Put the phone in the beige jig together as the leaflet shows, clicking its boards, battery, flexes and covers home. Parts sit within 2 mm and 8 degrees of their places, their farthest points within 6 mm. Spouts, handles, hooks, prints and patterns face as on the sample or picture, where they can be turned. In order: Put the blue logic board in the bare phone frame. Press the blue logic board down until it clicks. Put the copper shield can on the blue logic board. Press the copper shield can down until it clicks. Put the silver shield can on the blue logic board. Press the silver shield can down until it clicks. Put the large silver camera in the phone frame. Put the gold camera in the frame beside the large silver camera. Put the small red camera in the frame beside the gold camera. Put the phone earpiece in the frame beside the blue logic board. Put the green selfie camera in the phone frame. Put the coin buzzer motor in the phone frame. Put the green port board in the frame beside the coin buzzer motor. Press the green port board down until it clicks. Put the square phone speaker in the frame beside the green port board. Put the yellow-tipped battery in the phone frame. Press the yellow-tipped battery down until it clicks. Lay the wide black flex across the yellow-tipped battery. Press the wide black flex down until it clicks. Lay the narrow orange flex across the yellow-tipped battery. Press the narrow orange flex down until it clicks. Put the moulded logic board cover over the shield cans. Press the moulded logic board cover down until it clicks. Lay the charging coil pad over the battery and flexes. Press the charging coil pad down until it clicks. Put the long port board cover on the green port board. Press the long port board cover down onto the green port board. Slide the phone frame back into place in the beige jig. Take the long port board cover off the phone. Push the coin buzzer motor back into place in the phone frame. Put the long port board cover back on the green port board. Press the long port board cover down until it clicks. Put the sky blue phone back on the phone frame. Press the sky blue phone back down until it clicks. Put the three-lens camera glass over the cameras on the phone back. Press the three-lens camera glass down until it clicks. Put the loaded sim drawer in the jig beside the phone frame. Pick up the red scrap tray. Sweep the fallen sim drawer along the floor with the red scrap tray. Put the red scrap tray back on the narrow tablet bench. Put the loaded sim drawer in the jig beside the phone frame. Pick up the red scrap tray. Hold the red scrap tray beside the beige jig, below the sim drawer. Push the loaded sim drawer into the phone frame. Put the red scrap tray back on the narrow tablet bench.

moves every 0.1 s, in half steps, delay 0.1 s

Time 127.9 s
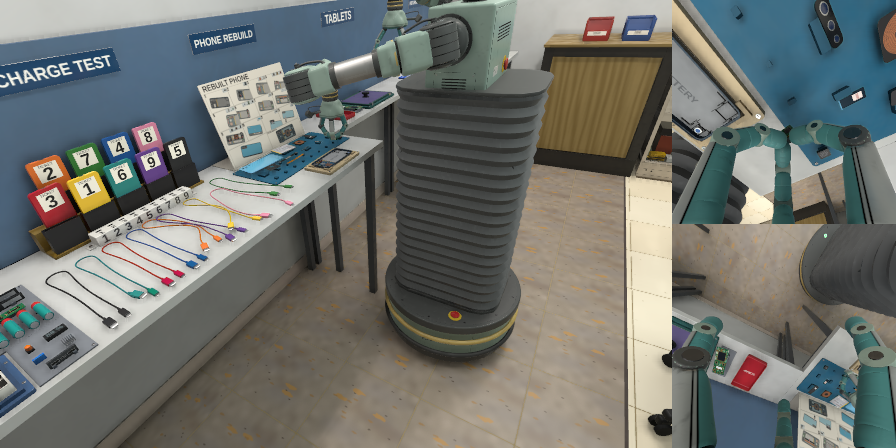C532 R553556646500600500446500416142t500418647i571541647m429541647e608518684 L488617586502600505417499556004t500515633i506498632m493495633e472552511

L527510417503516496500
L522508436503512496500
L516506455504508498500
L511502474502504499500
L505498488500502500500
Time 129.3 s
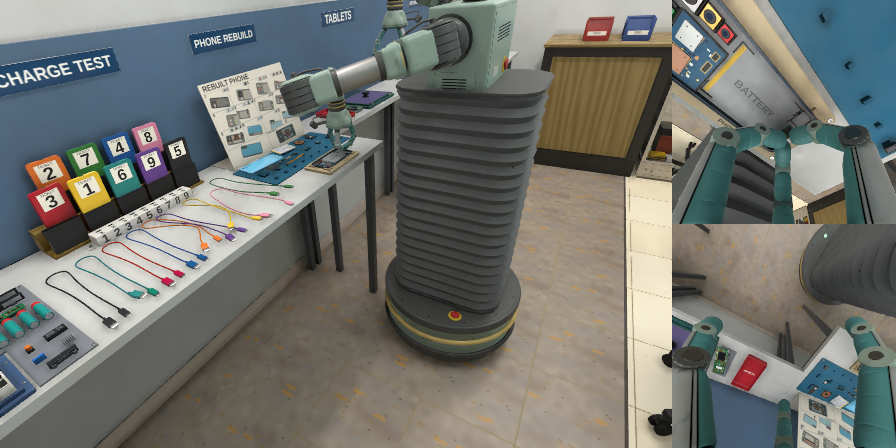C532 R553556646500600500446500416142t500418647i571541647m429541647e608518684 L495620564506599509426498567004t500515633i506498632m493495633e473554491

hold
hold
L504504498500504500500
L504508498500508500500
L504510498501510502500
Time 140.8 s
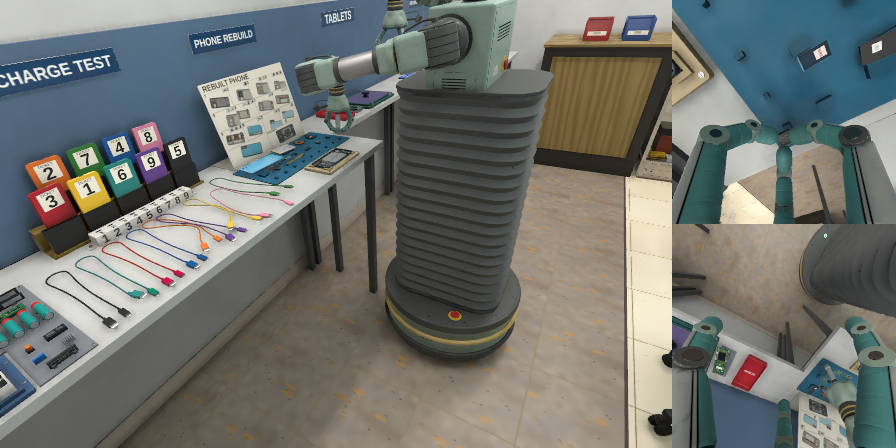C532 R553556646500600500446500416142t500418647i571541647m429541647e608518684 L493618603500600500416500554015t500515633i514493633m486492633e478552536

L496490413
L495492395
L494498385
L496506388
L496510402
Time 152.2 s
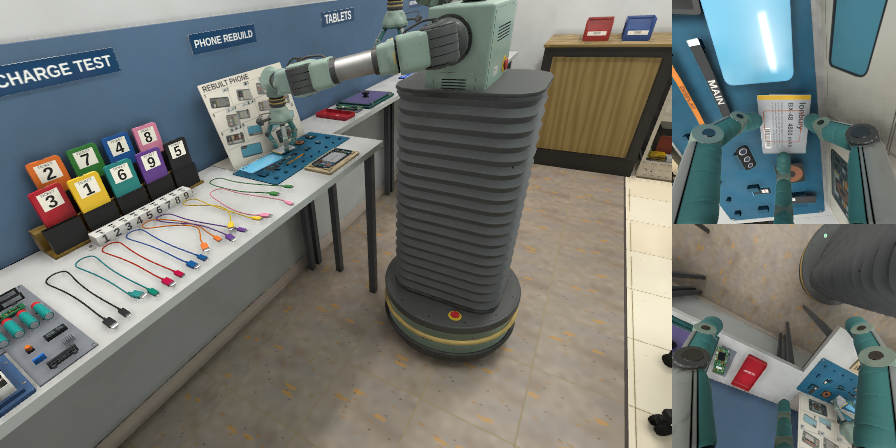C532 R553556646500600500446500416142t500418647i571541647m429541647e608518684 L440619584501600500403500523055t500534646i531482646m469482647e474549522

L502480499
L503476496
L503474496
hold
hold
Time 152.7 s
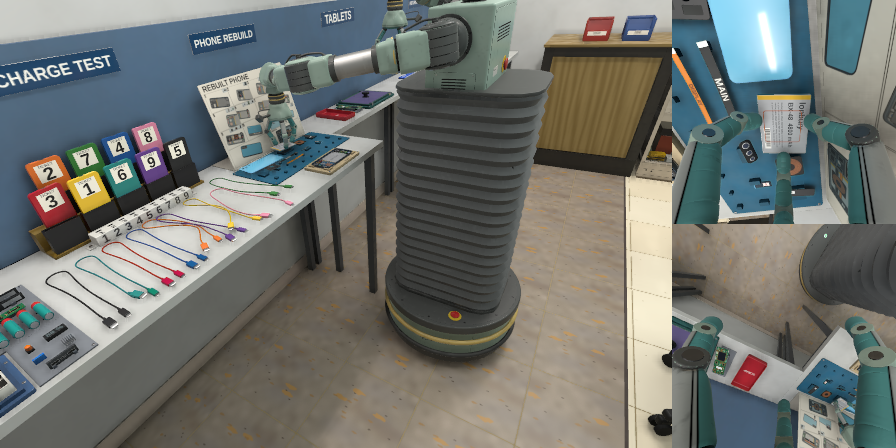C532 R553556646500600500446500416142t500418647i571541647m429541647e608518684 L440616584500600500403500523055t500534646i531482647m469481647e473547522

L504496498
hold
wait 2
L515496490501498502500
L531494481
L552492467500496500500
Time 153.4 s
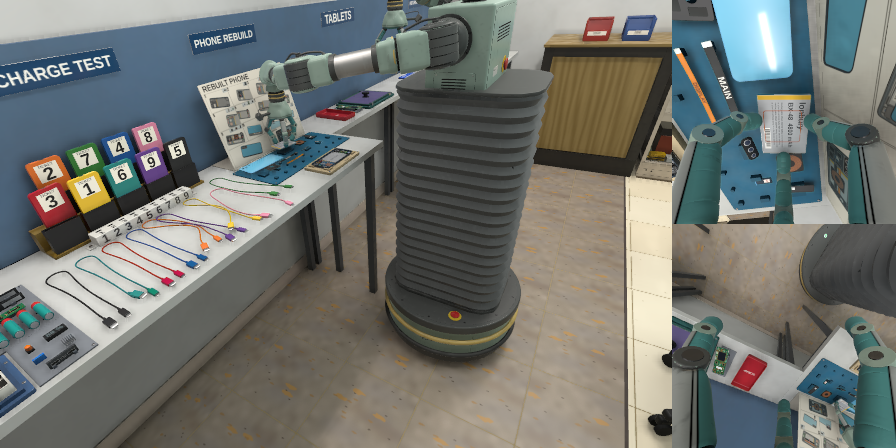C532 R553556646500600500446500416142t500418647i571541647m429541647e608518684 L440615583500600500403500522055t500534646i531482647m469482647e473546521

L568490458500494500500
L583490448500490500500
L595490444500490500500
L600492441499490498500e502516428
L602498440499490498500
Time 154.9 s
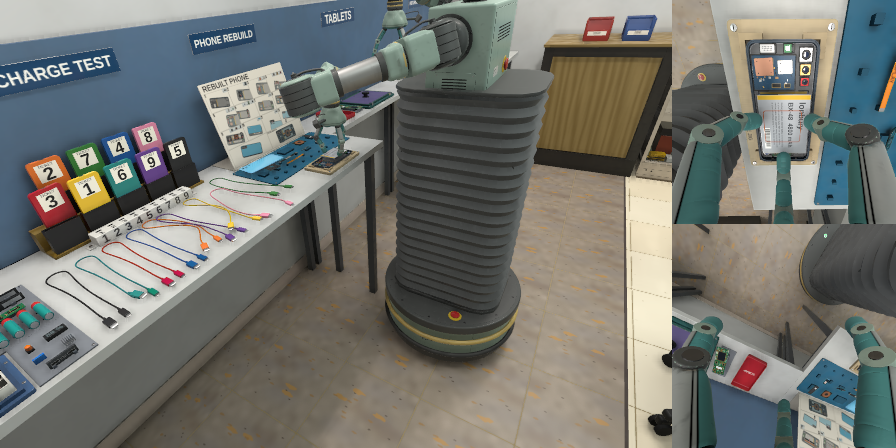C532 R552556646500600500446500416142t500418647i571541647m429541647e608518684 L488616555499600500400499505055t500534646i531482647m469481647e474553486

hold
hold
hold
L502504499
L502510499
L502512499
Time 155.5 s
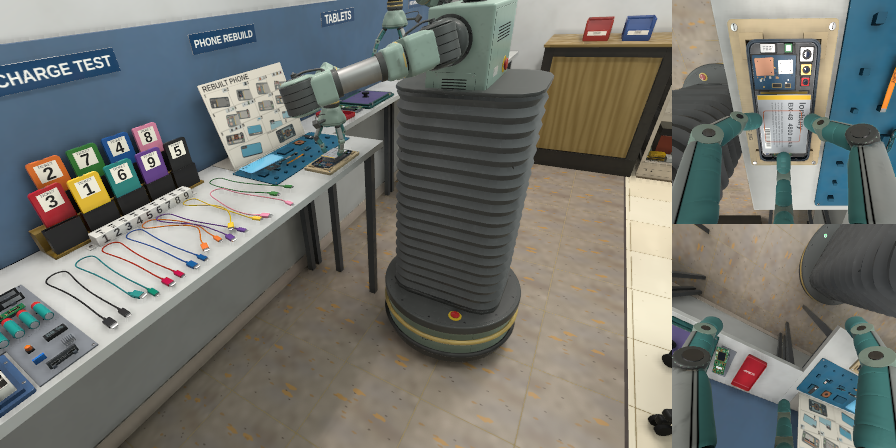C532 R552556646500600500446500416142t500418647i571541647m429541647e608518684 L488616555500600500400500505055t500534646i531482647m469481647e474553486

L502508499
hold
hold
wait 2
Lt500497500i495503499m504503499
Lt500502500i499501500m500501500
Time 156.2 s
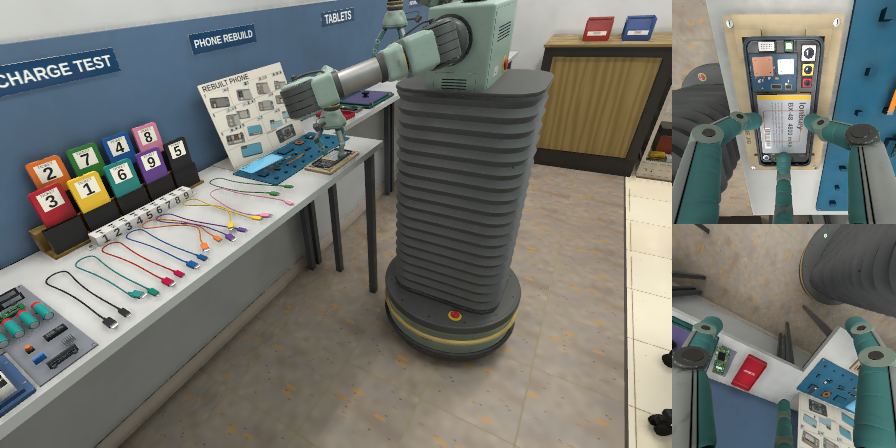C532 R553556646500600500446500416142t500418647i571541647m429541647e608518684 L488618555500600500400500505055t500534646i531482647m469481647e474555487

L502498499t500505500i502499500m498499500
Lt500505500i503499500m497498500
hold
hold
L502494499
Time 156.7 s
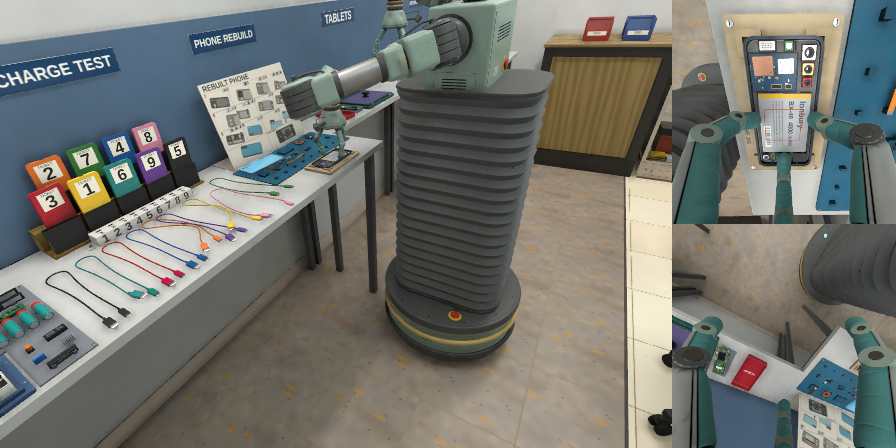C532 R553556646500600500446500416142t500418647i571541647m429541647e608518684 L488618555500600500400500505061t500539647i533481646m466480647e474555487

L502488499
L502484499
L501482497
hold
L502492499
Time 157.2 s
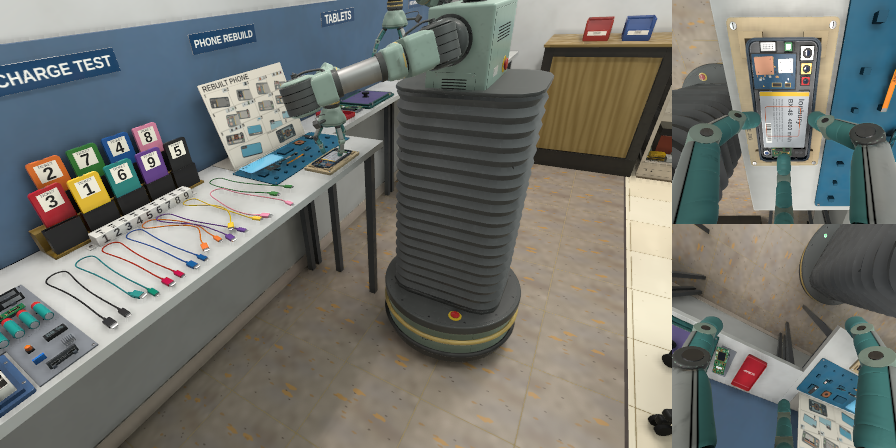C532 R552556646500600500446500416142t500418647i571541647m429541647e608518684 L488616555500600500400500505062t500539647i533481646m466480647e474553487

hold
hold
hold
L513498495502500495500
L524500494500500488500
L536500491500500484500
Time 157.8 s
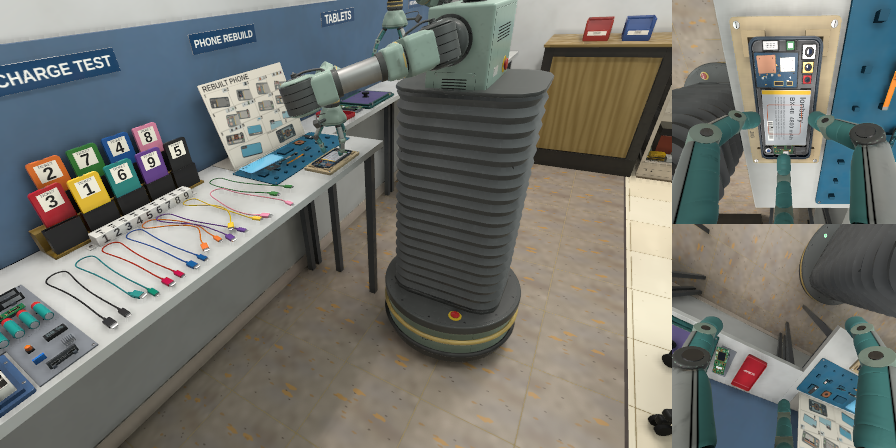C532 R552556646500600500446500416142t500418647i571541647m429541647e608518684 L489616555501600500400501505062t500539647i533481646m466480647e474553486

L539500492499500482500
L536502494499500485500
L527506495499500489500
L517510498
L508516498
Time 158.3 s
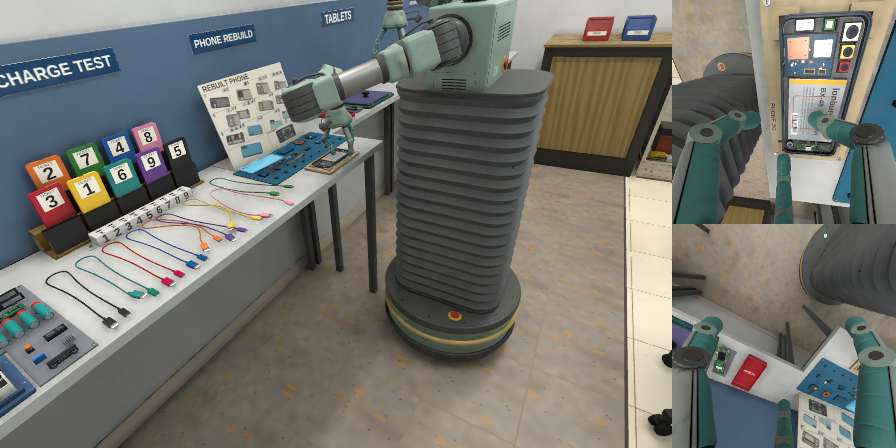C532 R553556646500600500446500416142t500418647i571541647m429541647e608518684 L497617554513599499401513505062t500539647i533481646m466480647e475556485

L504520498
L504524495
L507530496
L507534496
Lt500504503
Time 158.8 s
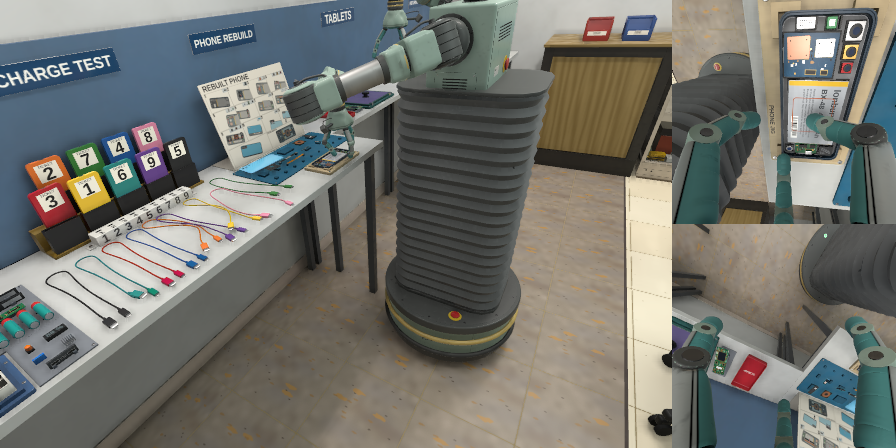C532 R553556646500600500446500416142t500418647i571541647m429541647e608518684 L497619554510599500401510505060t500536644i533481646m466480647e475557485

L509528495
L509516495t500507504m500501500
L509502495t500508505
L507488496
L505480497t500508503
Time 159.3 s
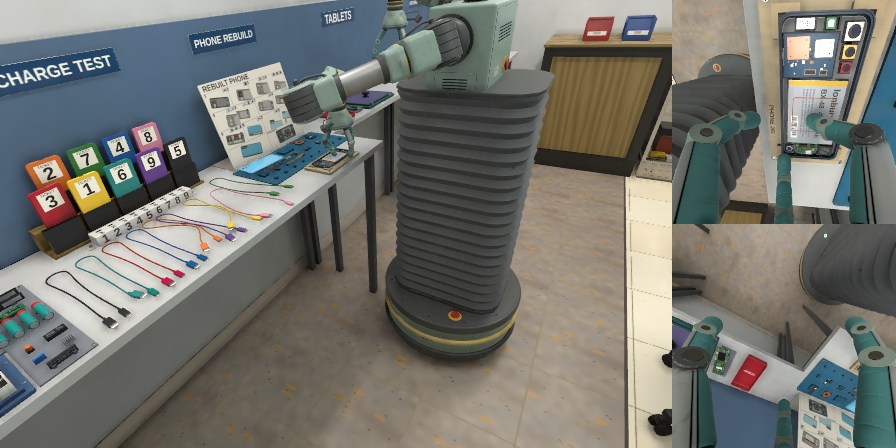C532 R553556646500600500446500416142t500418647i571541647m429541647e608518684 L497618554510600500401510505060t500536646i533481646m466480646e475557486

L501482497t500506502
Lt500500499
Lt500496498
hold
hold
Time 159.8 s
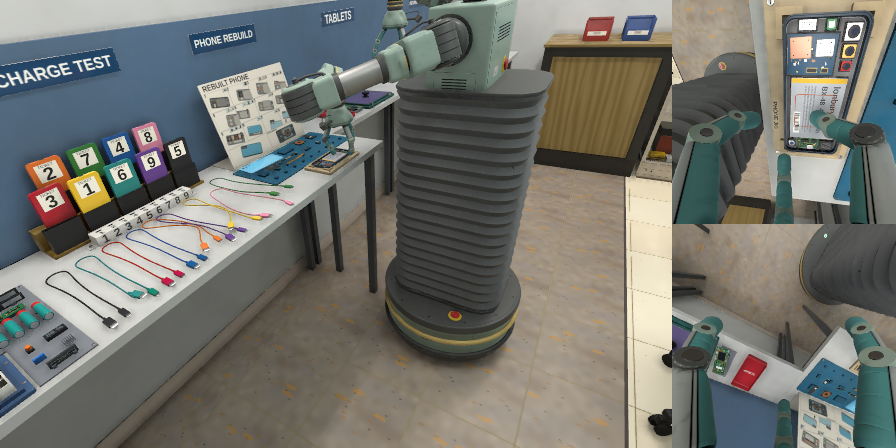C532 R553556646500600500446500416142t500418647i571541647m429541647e608518684 L498616554513599499401513505064t500542648i533481646m466481646e475556485

L502488499t500503499i504498500m497498500
L502480499t500512500i511493500m489493500
L502474499t500520500i518490500m482489500
L502476499t500525500i522487500m478487500
L502484499t500526500i524486500m477487500
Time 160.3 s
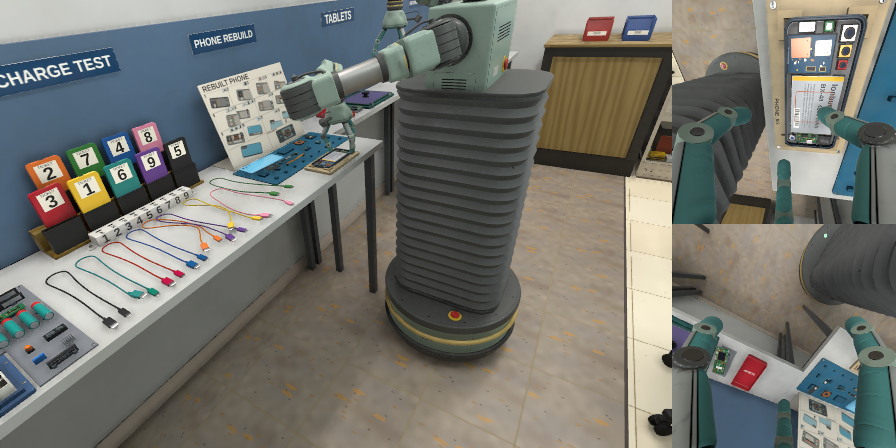C532 R552556646500600500446500416142t500418647i571541647m429541647e608518684 L498613554514599499401514505092t500555647i546473647m453473647e474554485

Lt500523500i521488500m479488500
hold
hold
hold
hold
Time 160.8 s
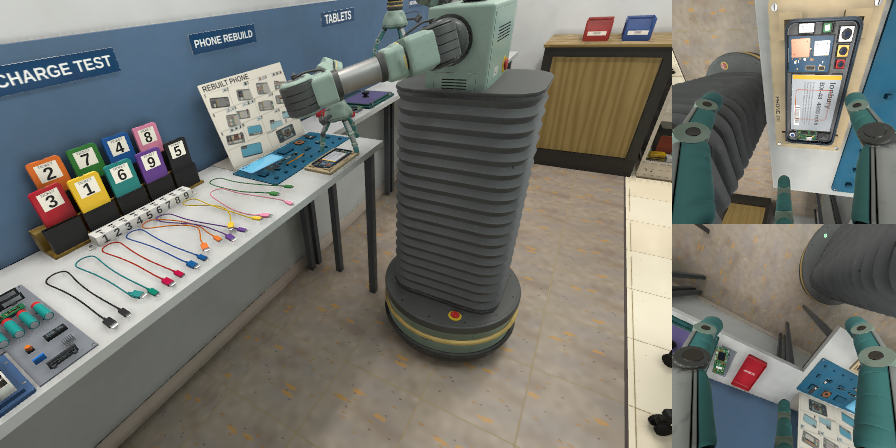C532 R552556646500600500446500416142t500418647i571541647m429541647e608518684 L498611554514599499401514505142t500582647i571459647m429459647e474553485

hold
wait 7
L489500501500504500500t500496500i497502500m504502500
L477502504501508502500t500488500i490506500m511506500
L468502504501510502500
L466502505499510503500t500491499i492505499m508505499
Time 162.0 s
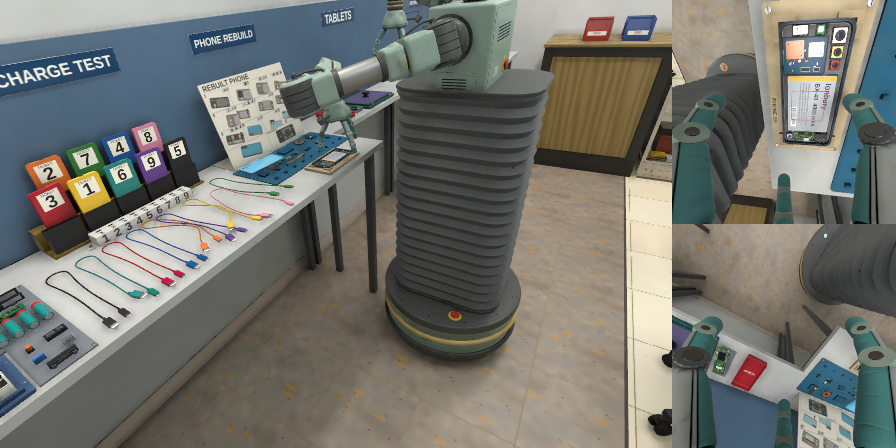C532 R553556646500600500446500416142t500418647i571541647m429541647e608518684 L496612554513599499401513507138t500577647i566462648m434462648e474553486

L466502505500510504500t500494499i492505499m508505499
L464504506502510504500t500494499i491505499m509505499
L464504506502510504500t500494500i490505500m510505500
L466504505499512503500t500493500i489506500m510506500
L466502505500512504500t500493500i489506500m511506500
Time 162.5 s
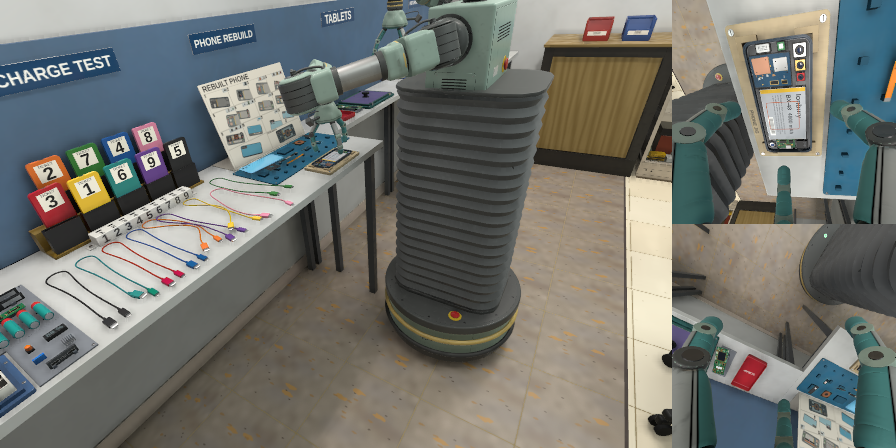C532 R552556646500600500446500416142t500418647i571541647m429541647e608518684 L487613555511599499402511515107t500564646i552470646m448470646e473551486

L466502505502510504500t500492500i490506500m510506500
L464502506502510504500t500492500i490506496m510506496
L464504506502510504500t500492500i490506492m510506492
L464504506500512504500t500492500i489506488m511507488
L465504503500510504500t500490498i489506490m511506490
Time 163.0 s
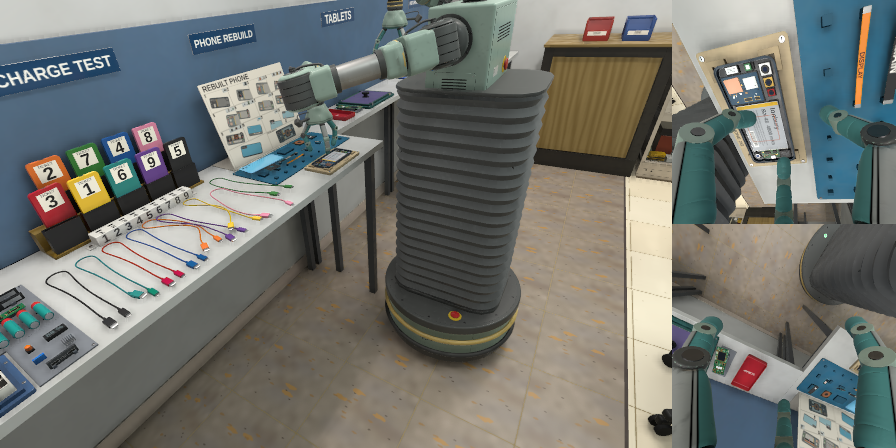C532 R552556646500600500446500416142t500418647i571541647m429541647e608518684 L478614557509600498403509524073t500552646i536479643m464479643e473550488

L466502505500510504500t500488493i490506494m510506494
L466502505502510504500t500488490i491506497m509505497
L464502506501512502500t500488489i494503499m506503499
L466504505501512502500t500489492i495503499m505503499
L466502505502510504500t500492496i496502500m504502500
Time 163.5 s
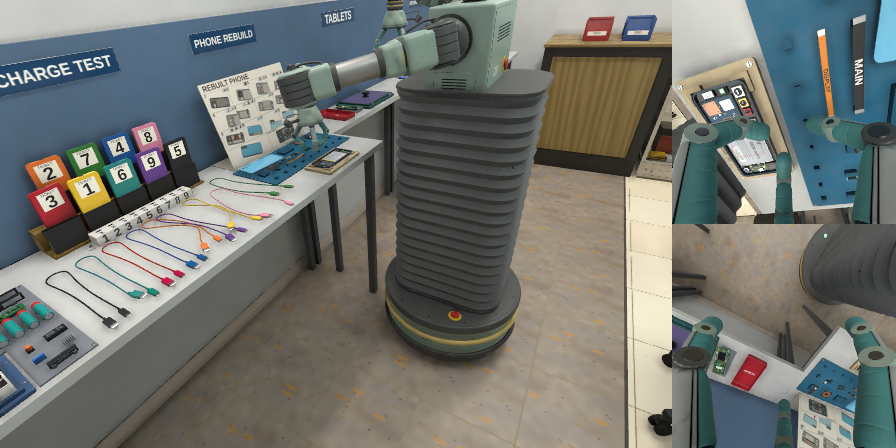C532 R552556646500600500446500416142t500418647i571541647m429541647e608518684 L470616558506600498406506533039t500534637i521488633m479488633e472549490

L466502505502510504500t500494499m503502500
L464502506502510504500t500495500
L466504505502510504500t500495500
L466504505502510504500t500497499i499501499m501501499
L466504505502512504500t500496498i496502497m504502497
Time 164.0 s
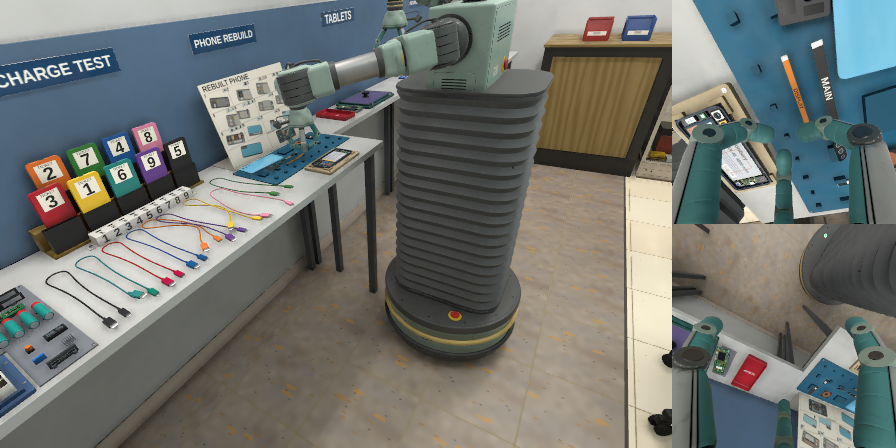C532 R552556646500600500446500416142t500418647i571541647m429541647e608518684 L461617560504600499409504541026t500523633i517490633m483490633e472548492

L466502505502512504500t500499500i499501500m501501500
L466502505502510504500t500498500i497502499m503502499
L464502506502510504500t500499501i502499501m498499501
L464502506499510503500i502499501m498499501
L466502505499510503500
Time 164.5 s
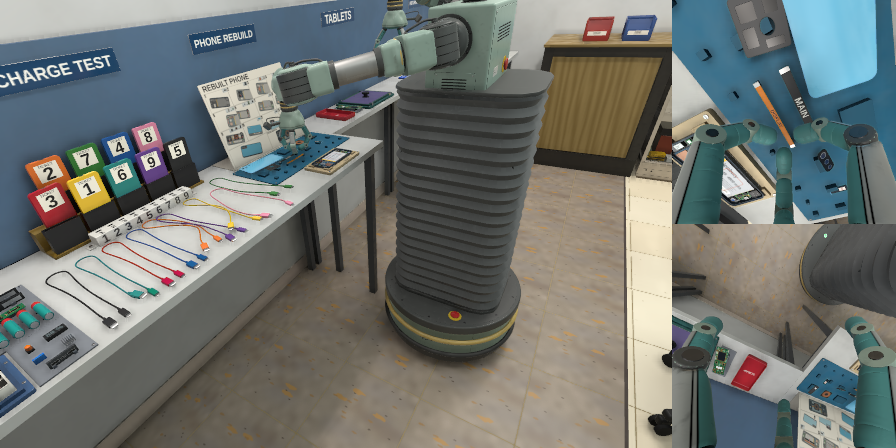C532 R552556646500600500446500416142t500418647i571541647m429541647e608518684 L454618561502600500412502548020t500520632i515492632m485492631e472548495

L471502505502510504500
L483500502
L493500499
hold
L502498499
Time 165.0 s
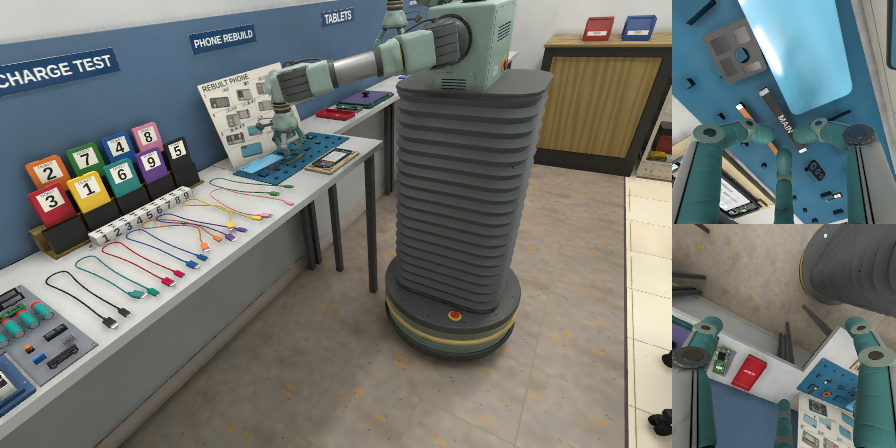C532 R552556646500600500446500416142t500418647i571541647m429541647e608518684 L447619563500600500416500554023t500520632i517490633m483490632e471548497

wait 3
L502508499
L502520499
L502526499
L503522501
hold
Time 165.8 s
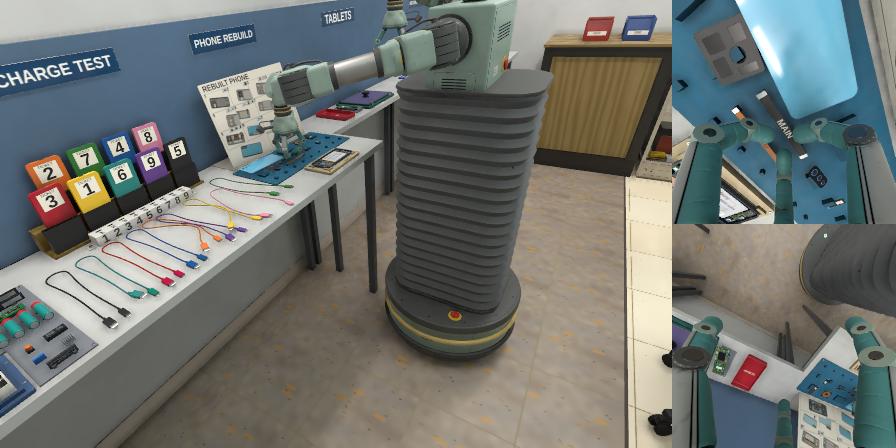C532 R553556646500600500446500416142t500418647i571541647m429541647e608518684 L447622563500600500416500554023t500520632i517490633m483490632e472549498

L504504498
L502498499
hold
hold
Lt500495500i496502500m504502500
hold
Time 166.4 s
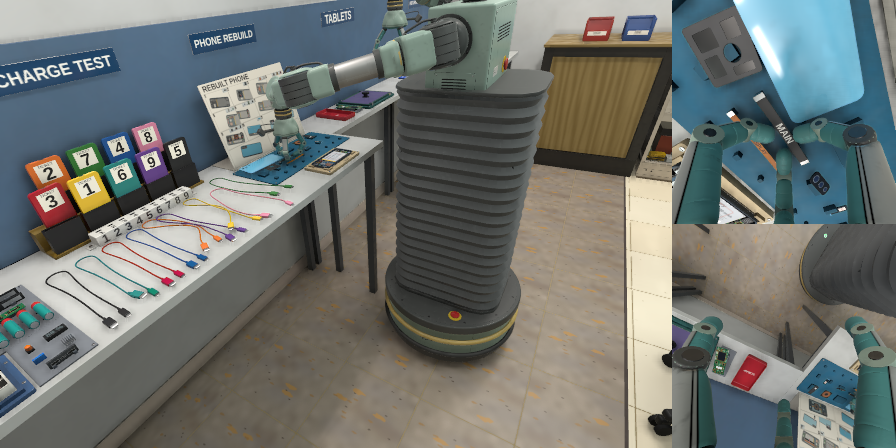C532 R552556646500600500446500416142t500418647i571541647m429541647e608518684 L447624563500600500416500554023t500519632i517490633m483490632e472551498

Lt500495500i496502500m504502500
Lt500496500i496503500m504502500
Lt500496500i496503500m504502500
Lt500499499i497501498m502501498
Lt500499499i497501498m503502498
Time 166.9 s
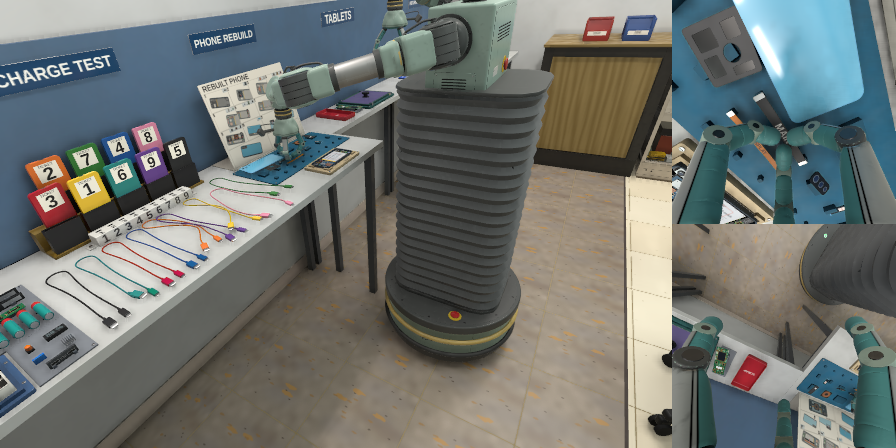C532 R552556646500600500446500416142t500418647i571541647m429541647e608518684 L447624563500600500416500554009t500512633i511494633m489493633e472551498

Lt500498498i497502498m503502498
Lt500498499
hold
hold
L502496499
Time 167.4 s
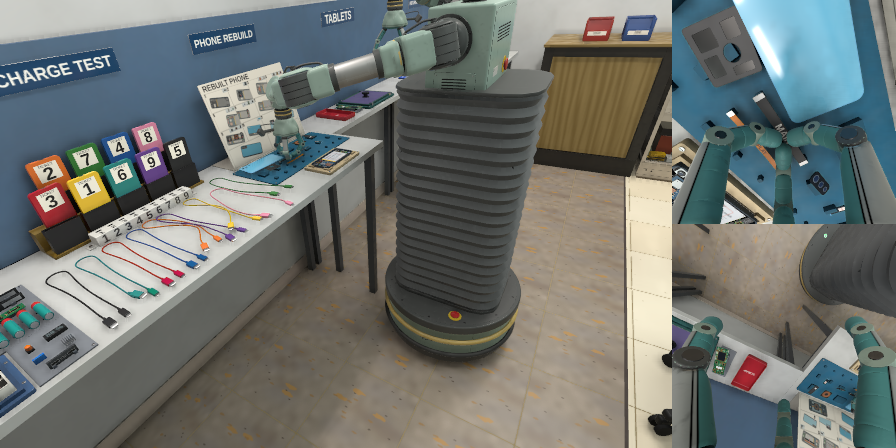C532 R552556646500600500446500416142t500418647i571541647m429541647e608518684 L447624563500600500416500554007t500512632i509494632m491494632e472551498

L502492499
L502484499
L503478496
L503474496
L503476496
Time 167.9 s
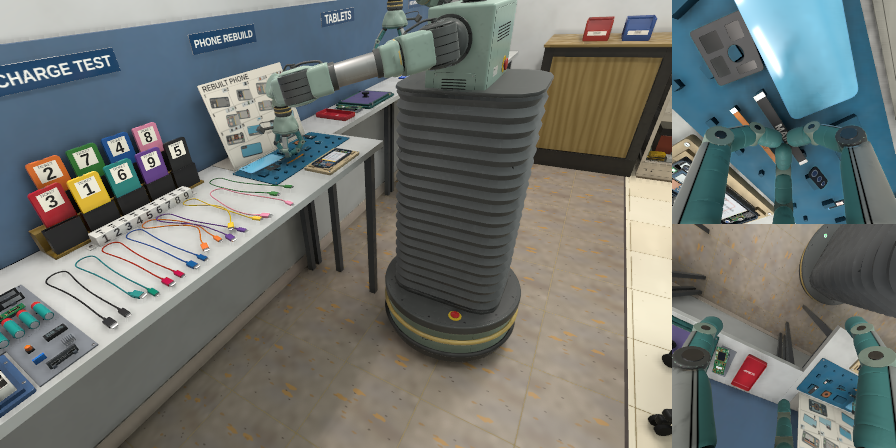C532 R552556646500600500446500416142t500418647i571541647m429541647e608518684 L447622563500600500416500554007t500512632i509494632m491494632e472549498

L502482499
hold
hold
hold
L516496496
L535494492
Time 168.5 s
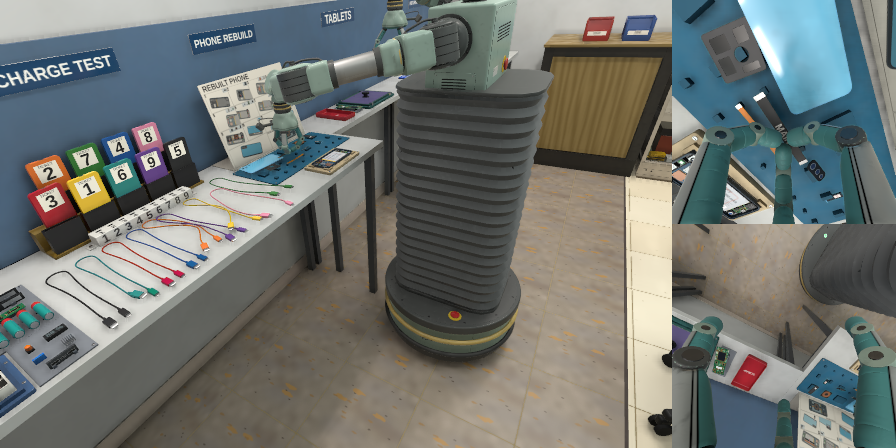C532 R552556646500600500446500416142t500418647i571541647m429541647e608518684 L447619563500600500416500554007t500512632i509494632m491494632e471548497

L559490486
L576488481
L595490478
L606492476
L612498475
